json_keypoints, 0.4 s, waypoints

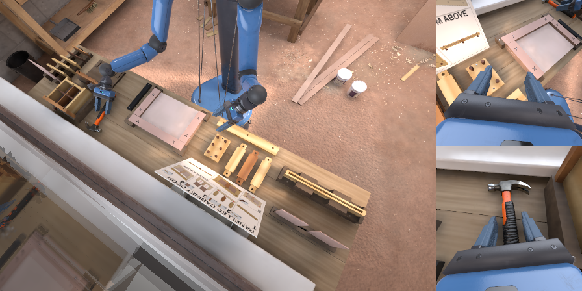R 724 -343 803, 81 14 -57, 26 -95 14, 52. L 494 307 927, 55 -53 -64, -69 -72 0, 70. Base. Camera 813 585 1739, -26 -25 -93, -54 84 -7
{"right": {"points": [626.4, -359.8, 870.5, 714.4, -308.7, 797.4, 733.4, -377.2, 807.7]}, "left": {"points": [427.7, 370.3, 1004.5, 462.5, 274.2, 927.2, 525.1, 339.0, 927.3]}, "base": [0.0, 0.0, 0.000]}

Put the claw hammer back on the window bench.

{"right": {"points": [621.1, -358.6, 909.1, 708.2, -305.7, 835.5, 728.3, -377.3, 846.2]}, "left": {"points": [427.8, 370.5, 1004.5, 462.7, 274.3, 927.2, 525.2, 339.2, 927.3]}, "base": [-0.2, 0.1, 0.000]}
